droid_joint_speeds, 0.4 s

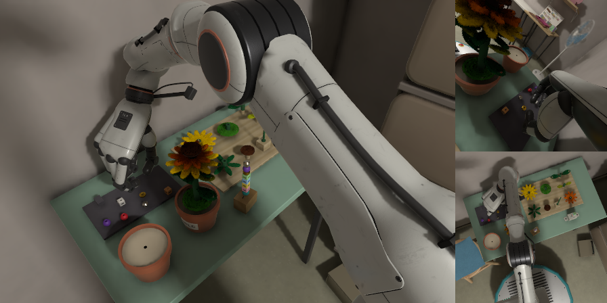R joints 9 60 58 -117 -102 81, 691 7 813, 0 -1 -100, -38 92 -1, 8, tips 24 45 155, 25 88 157, 9 62 105, -14 57 94, -30 56 85. Torso joints 497. Base. Camera 156 181 1368, 57 -48 -67, -65 -76 -2

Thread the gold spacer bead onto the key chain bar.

[-0.03, 0.06, 0.07, -0.06, 0.18, -0.13, 0.94, 0.000, 0.000, 0.000, 0.000, 0.000, 0.000, 0.000, 0.000, 0.000, 0.000, 0.000, 0.000, 0.000, 0.000, 0.000, 0.000, 0.000, 0.000, 0.000]
